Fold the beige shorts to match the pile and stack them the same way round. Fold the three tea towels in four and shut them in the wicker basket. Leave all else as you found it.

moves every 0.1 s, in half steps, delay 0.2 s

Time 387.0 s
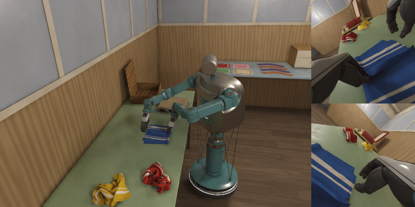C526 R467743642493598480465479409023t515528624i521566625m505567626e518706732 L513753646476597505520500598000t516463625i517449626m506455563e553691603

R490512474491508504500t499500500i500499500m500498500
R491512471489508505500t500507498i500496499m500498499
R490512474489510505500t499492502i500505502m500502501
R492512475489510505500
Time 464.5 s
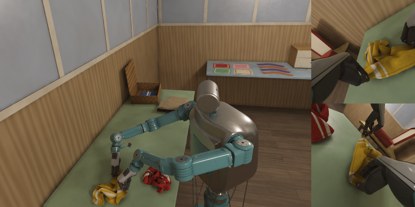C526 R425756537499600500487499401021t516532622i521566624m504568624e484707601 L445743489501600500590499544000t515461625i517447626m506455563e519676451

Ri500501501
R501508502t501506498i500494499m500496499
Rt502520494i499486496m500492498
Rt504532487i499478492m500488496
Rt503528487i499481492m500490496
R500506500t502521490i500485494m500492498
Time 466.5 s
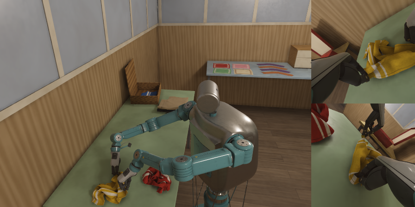C526 R425756537499600499487499401000t515547620i522554624m504554623e484707601 L445743489501600500590499544000t515461625i517447626m506455563e519676451

hold
Rt505526485
Rm500490495
hold
R501506502
R501502502502502499500
R500494500500506500500
R500484500500506500500i497479489m500489495
R499476498500508500500
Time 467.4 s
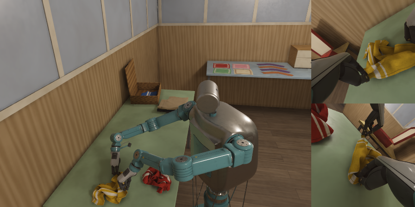C526 R425756537499600500486500401000t515546621i523554624m505554624e484707601 L444743489501600500590499544000t515461625i517447626m506455563e519676451

R499474498501508502500
R499476498501508502500t506527485i498478489
R499478498500508500500
R499478498500508500500
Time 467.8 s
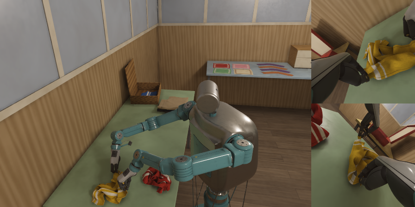C526 R424751537498600500480500402000t514546621i521554624m503553624e484706603 L444743489501600500590499544000t515461625i517447626m506455563e519676451

R497476499500506500500
R497478499500506500500i497477488
R497484499500506500500t506528484
R499492498
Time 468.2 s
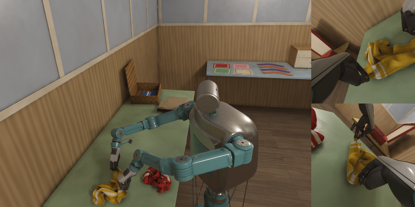C526 R424746536498600500475500403000t514547621i522555625m503553624e483705604 L444743489501600500590499544000t515461625i517447626m506455563e519676451

hold
Rm501488494
hold
Ri497476488
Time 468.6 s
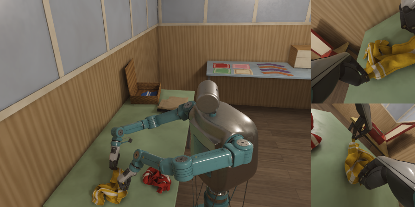C526 R424745536498600501473500404000t514547621i522555625m503554624e483704605 L444743489501600500590499544000t515461625i517447626m506455563e519676451

hold
R501496502500502500500 L500496500
R499488503500506500500 L500488500
R497478504498512501500 L499478498499502503500e500480496
R497466504497518499500 L500468496
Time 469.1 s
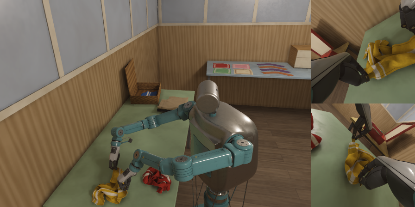C526 R424745536498600501473500404000t514546621i521555625m501552624e483704605 L444743489501600500590499544000t515461625i517447626m506455563e519676451

R497456504497520499500 L500462496499502503500
R495454504498522501500 L501460497499502503500
R495454504496522502500 L499458498499502503500
R495456504496522500500 L498458496499504503500
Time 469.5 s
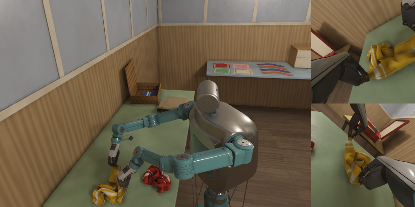C526 R423738537498600500462499408000t514546621i521555625m501552624e483702607 L444737489499600499590501543000t515461625i517447626m506455563e519672450

R497456504496522500500 L500458496
R497456504497522499500 L500458496499502503500
R495454504498520501500i498475487 L498458496497502504500
R495454504496520502500 L498458496498502505500e505472493
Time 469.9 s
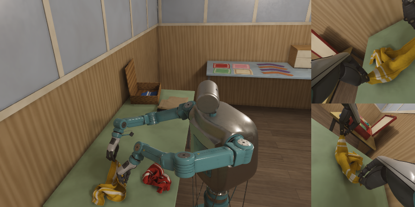C526 R423728538498600497447496415000t514546621i521555625m501552624e483699610 L444728488497600499591503541000t515461625i517447626m506455563e520667447

R498456505495520504500t506529483 L501456497498502505500e507468492
R498456505495520507500 L501456497496500506500
R499456503495518507500 L500456496497500508500
R499458503495516507500 L500454496497502508500
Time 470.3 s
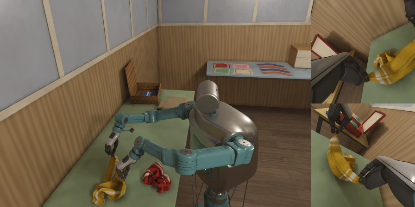C526 R422719539496600495435493424000t514546622i521555625m501551624e482697611 L444718487493600497592507540000t515461625i517447626m506455563e521662446

R499458503495516507500e498484510 L500454496497502508500
R499456503495518507500 L501456497495500509500
R497456504494518505500 L500456496495500507500
R497458504494518505500 L498454496496500506500
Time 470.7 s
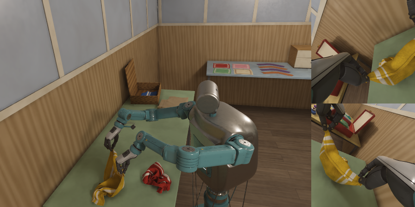C526 R421709539489599492426487434000t514546622i521555625m501551624e482694613 L444709486487599495591513539000t515461625i517447626m506455563e523657444

R500458504495518507500 L499456498497500508500
R500458504496516506500 L501456497497500508500e511474495
R500456504496516506500 L502456495497502508500e511472495
R501456502495518507500 L500456496497502508500
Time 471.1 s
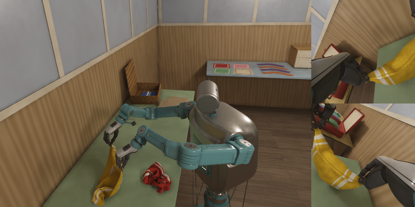C526 R421700540484598489419480445000t515546622i521555625m501551624e481691614 L444699486482598492590520538000t515461625i517447626m506455563e524653444

R504458500495516507500 L501456497497502508500
R505458502495512509500 L504456498497502508500
R508458503497508508500 L505456497497502508500
R510456502497506508500 L506454499495502509500
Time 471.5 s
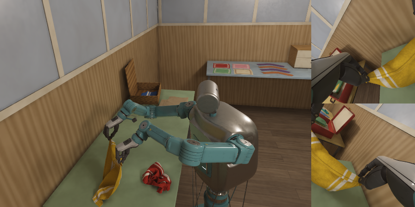C526 R421691541477597488414475456000t515546622i521556625m502551624e480688613 L444689485476597490589526537000t515461625i517447626m506455563e526647443

R512456501495506509500 L506456499495502509500
R512458501496506511500 L505456497496502511500e513476496
R511458504498506510500 L505456497498504510500e514476493
R512456501497506508500m503491495 L506456499497504508500e514478493
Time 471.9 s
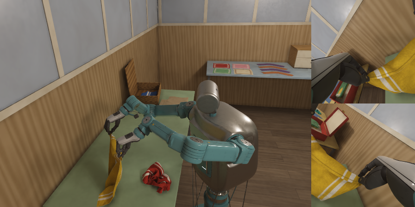C526 R423681541471595487413468462000t515546622i521556625m502551624e480686612 L445680484470595488588532535000t515461625i517447626m506455563e528644442

R512454501495506509500 L506454499495502509500
R512458501495506509500 L506456499495502509500
R512458503495506509500 L506458499498504510500
R514458502498506510500 L508458498498504510500
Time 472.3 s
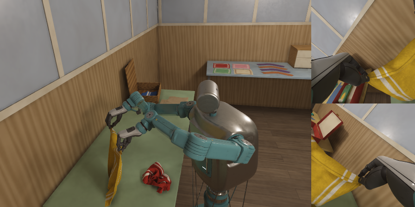C526 R425672541463592486414461466000t515546622i521556625m502551624e479682612 L446670484463592487586539532000t515461625i517447626m506455563e531639441

R516458501498506510500 L510456497495502509500
R516458501497504508500 L510456497497502508500
R518460500496504506500 L510458497497504508500
R519460498496504506500 L512460497497504508500e519480493
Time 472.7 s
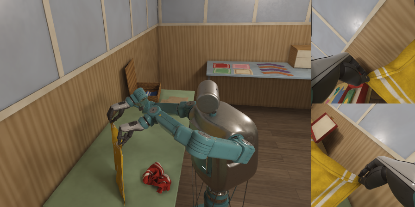C526 R427663542457589485416454471000t515546622i521556626m503551624e478679610 L447661483457589485584546529000t515461625i517447626m506455563e534636439

R521460499499504507500 L514460498499504507500
R522460500499504507500 L516460497499504507500
R523460498499504507500e497472495 L516460497498504505500
R523462498499502507500 L514462498498504505500
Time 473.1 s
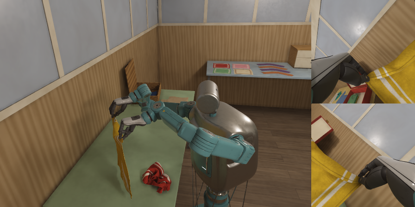C526 R431654542452586485418449475000t515546622i521556626m502551624e477675608 L449652483451586485582551526000t515461625i517447626m506455563e537632438

R521462499498502505500 L514462498497504508500
R521460499496504506500 L514460498497502508500
R521462499499504507500 L513464496498502505500
R517472498498502505500 L512472497500502504500
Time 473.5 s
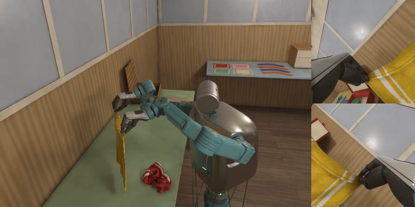C526 R436645541447584485420445477000t515546622i521556626m502551624e476670607 L452643482446583485580556522000t515461625i517448626m506455563e541629436

R511482499499502503500 L508482498500502504500
L502490499
hold
hold
